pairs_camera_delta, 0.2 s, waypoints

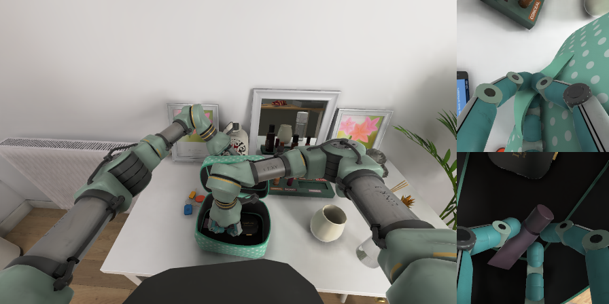R -7 244 577, 0 75 66, -17 65 -74, 20, tips 0 -23 146, 12 10 144, -12 10 144. L 34 47 678, 62 69 37, 60 -12 -79, 0, tips 0 5 148, 5 -4 148, -9 -7 149. Base. Camera 1390, 0 -75 -66

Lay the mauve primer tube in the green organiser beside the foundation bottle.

R: position x=+7 y=-34 z=-29 rotation rx=-0.1 ry=+0.1 rz=-0.1 grip=-15 thumb thumb_x=+0 thumb_y=+8 thumb_z=-3 index index_x=-2 index_y=-4 index_z=-2 middle middle_x=+3 middle_y=-5 middle_z=-2 | L: position x=+0 y=+0 z=+0 rotation rx=+0.1 ry=+0.0 rz=-0.1 grip=+44 thumb thumb_x=+0 thumb_y=-30 thumb_z=-21 index index_x=-35 index_y=+21 index_z=-33 middle middle_x=+36 middle_y=+22 middle_z=-32 | base forward=+0 left=+0 turn_left=+0.0
